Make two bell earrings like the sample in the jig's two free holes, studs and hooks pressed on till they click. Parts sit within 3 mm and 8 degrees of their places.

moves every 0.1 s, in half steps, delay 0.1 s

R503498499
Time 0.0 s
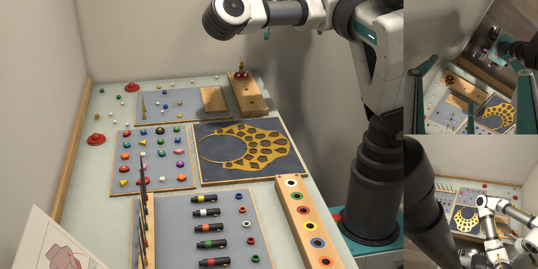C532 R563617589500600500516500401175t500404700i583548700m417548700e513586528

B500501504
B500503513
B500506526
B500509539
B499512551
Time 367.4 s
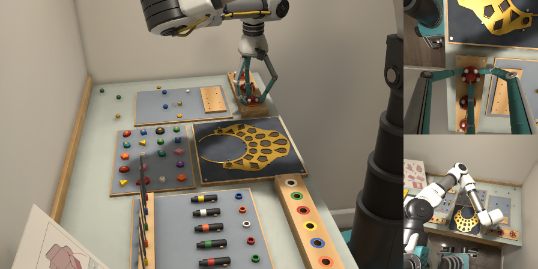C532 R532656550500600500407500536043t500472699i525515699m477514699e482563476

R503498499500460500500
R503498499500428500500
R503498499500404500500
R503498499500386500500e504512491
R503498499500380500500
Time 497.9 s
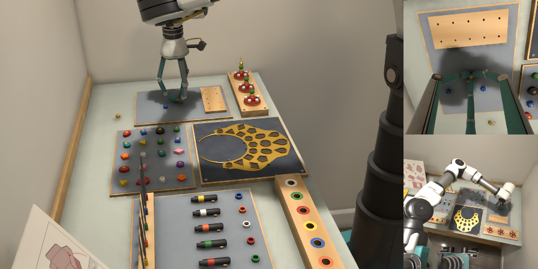C532 R476660561500600500450500413007t500492699i509506699m491505699e480558473

hold
hold
hold
R503476499
R511454500500504500500
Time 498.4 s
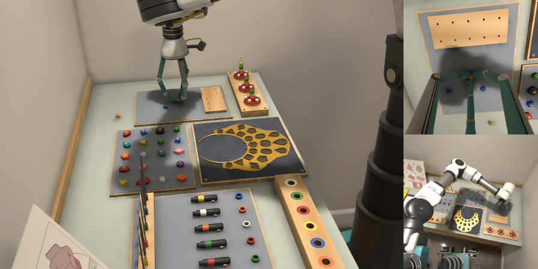C532 R476660561500600500450500413007t500492698i509505699m491505699e480557473

R538434507500510500500
R576428514500516500500e498492504
R610430521500524500500e501500513
R631436528499530502500e505510526
R642442528500536500500e506514537
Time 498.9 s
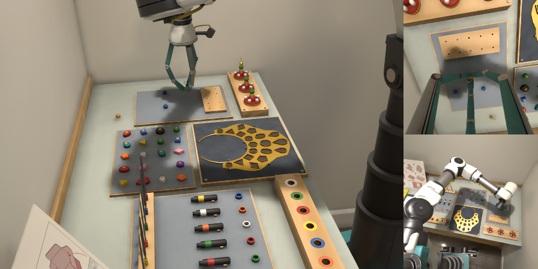C532 R488648563500600500442500418007t500492698i509505699m491505699e479556474

R646446529500538500500e512530544
R642450528500538500500e517538552
R638456526500534500500e520536558
R624466525500528500500e521532558
R608478520500522500500
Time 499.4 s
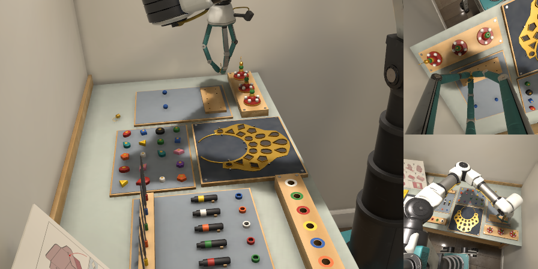C532 R516638569500600500424500435007t500492698i509505699m491505699e483562486

R578498515498514499500t500509497i485492493m516492493
R549514507498508499500
R524516504
R511510500501502498500
hold
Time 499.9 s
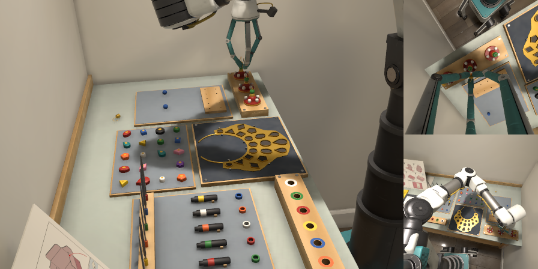C532 R529639572500600499418500442007t500492698i509505699m491505699e486566492

hold
hold
R503498499
R505502498
R505508498
R507512499
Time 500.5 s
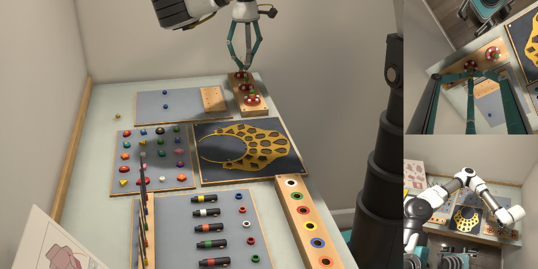C532 R529639572501600500418500442007t500492698i509505699m491505699e486566492

R506512500
R506512500
R506512500
R505512498
R505512498
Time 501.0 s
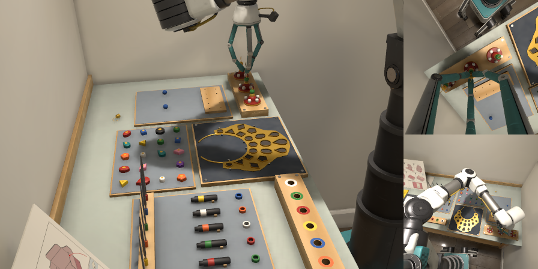C532 R530642572501600500418500442007t500492698i509505699m491505699e486567492

R503510499m517493493
R503508499
R503508499
R503506499
R503506499
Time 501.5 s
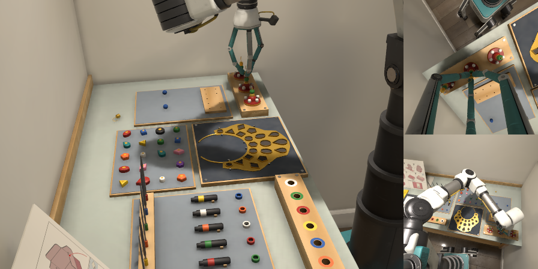C532 R530645572501600500418500442007t500492698i509505699m491506699e486568492

R503504499
hold
hold
R504498500
hold
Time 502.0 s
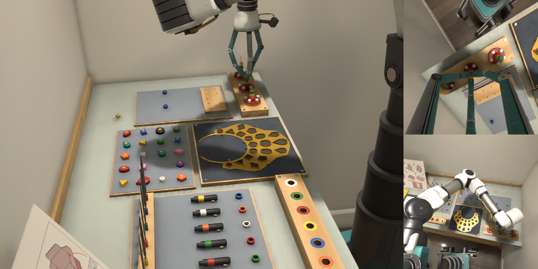C532 R530646572501600500418500442007t500492698i509505699m491506699e487569492

Ri484493494m516492493
hold
hold
Rt500504499i492496497m508496497
Rt500499500i500499500m501500500
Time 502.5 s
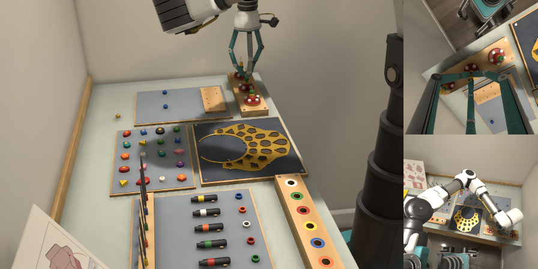C532 R530646572501600500418500442007t500492699i509506699m491506699e487569492

Ri501500500m499501500
Rt500499500i501501500m499501500
Rt500499500i501501500m499501500
hold
R503494497
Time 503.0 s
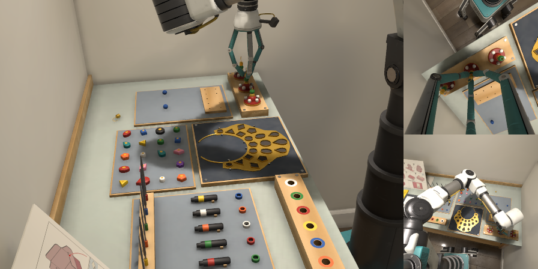C532 R530646572501600500418500442012t500489699i511507699m489507699e487569492

R503490497t500498500m499500500
R501484498t500497500
R499480497i501500500m499500500
R499480497
hold
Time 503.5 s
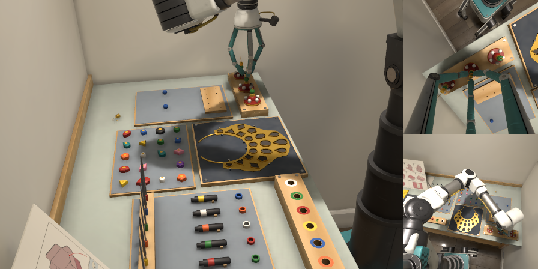C532 R530643572500600500418500442015t500486699i512507699m488507699e486567492

R502492496499500502500
hold
Rt500499501
hold
Rt500508500i493496500m506496500
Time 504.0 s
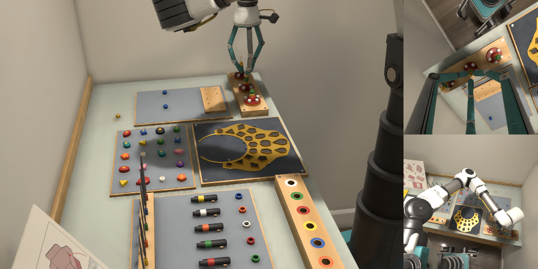C532 R530642572500600500418500442016t500485700i512507699m488507699e486567492

hold
Rm505497500
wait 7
R503498499
R503502499
R503506499
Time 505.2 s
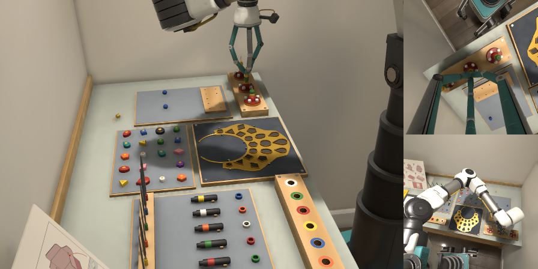C532 R530643572500600500418500442001t500493699i506503699m494503700e486567492

R503508497
R502510496
R502512496t500500501m501499500
R502516496i499500500m502499500
R502518494
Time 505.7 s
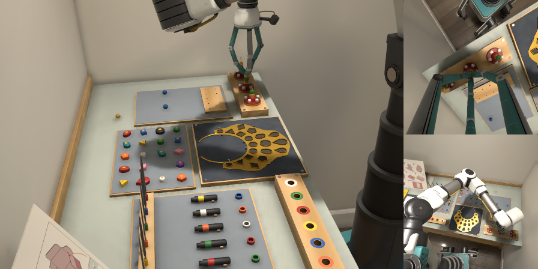C532 R530644572500600500418500442001t500494700i506503699m494503699e486568492

hold
Ri498500501m503499501
hold
hold
hold
R500522496
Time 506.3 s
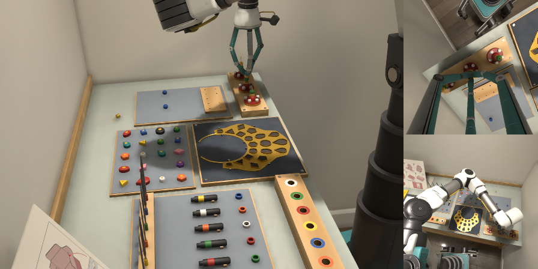C532 R530644572500600501418500442001t500493700i506503700m494503700e486568491

R500524496
R500526496
Ri499500499m500500499
Rt500500499
Rm501499498
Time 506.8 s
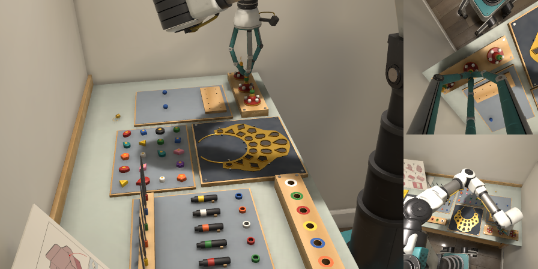C532 R530644572500600501418500442001t500494699i506504699m494504699e486568491

Ri498499500
Rt500500502i498499502m502497501
R502512494t500500501i499499501m501499501
R503498497t500500499i500500499m501500500
R503492499t500499499i501501499m499501499e499502497
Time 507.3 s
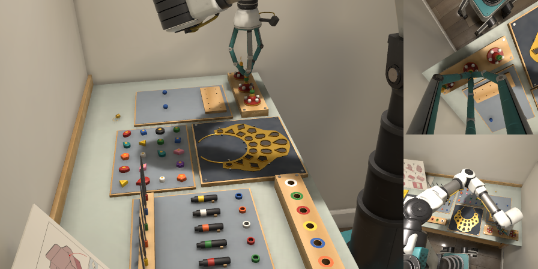C532 R530644572500600500418500442002t500493698i506504698m494504698e486568491

R502490501t500498500i502501500m498501500
R504486502t500497500i502502500m497502500
R504482500t500497500i503502500m497502500
R504474500t500492501i506504501m494504501
R503466499i506503501m494503501
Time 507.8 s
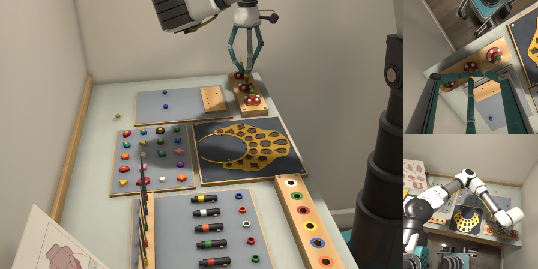C532 R530641572500600500418500442016t500486699i512507699m488507699e486568492

R501464498t500494501i505502501
R501466498
R503476499i501501500
R503484499i501501500
hold
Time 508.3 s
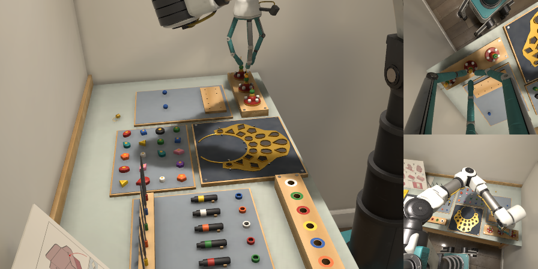C532 R530636572500600500418500442023t500482699i515509699m485509699e485565492

hold
hold
R495490502
R481486510
R458498519
R439520529
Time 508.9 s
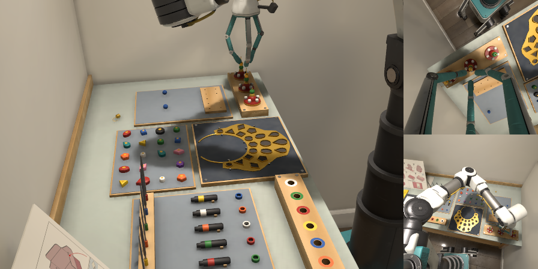C532 R526635574500600500418500442023t500482699i516509699m485509699e485564492

R433538533
R438546531
R456544523
R473538513
R487526505
